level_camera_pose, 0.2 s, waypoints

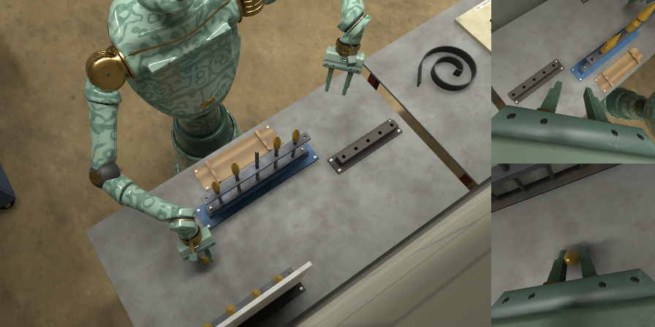R -188 1359 207, 23 87 -44, -88 0 -47, 23. L 233 1105 690, -13 87 -47, -96 1 29, 42. Base. Camera 1394, -4 93 37, 100 4 0
R453840302523587456412500453023 L558776423487587453404501529042 B500500500

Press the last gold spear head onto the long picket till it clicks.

R455828305525587457414500449000
